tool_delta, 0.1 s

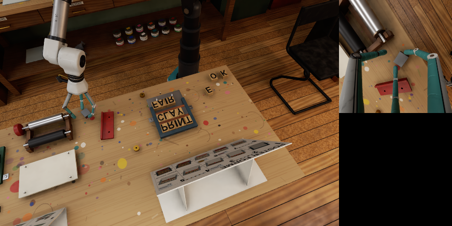R -432 811 533, -20 96 -20, 69 29 66, 59, tips 0 -36 199, 31 18 199, -31 18 200. Base. Camera 839, -2 84 54, 100 3 0

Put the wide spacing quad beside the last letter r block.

R501503507500500500491t500505500i496498500m504498500 B500500500
